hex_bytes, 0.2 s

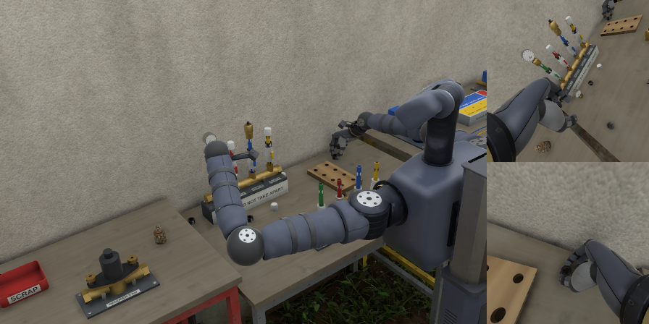R 298 1154 1987, -28 95 -14, -46 0 89, 9, tips 15 29 124, 16 63 125, 6 44 68, -10 40 60, -21 41 54. L -118 920 1406, 0 100 0, 3 0 -100, 16, tips 15 -25 124, 15 -69 125, 6 -43 74, -10 -40 66, -21 -39 60. Base. Camera 1173, -4 50 86, 100 8 0

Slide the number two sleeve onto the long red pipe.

8097FB7E9800800800FFF7FA8087F47FF7F27F78018017EA8018077F17FC8007EF800800800800800800D48800800800800800800800800800800800800800800800800800800
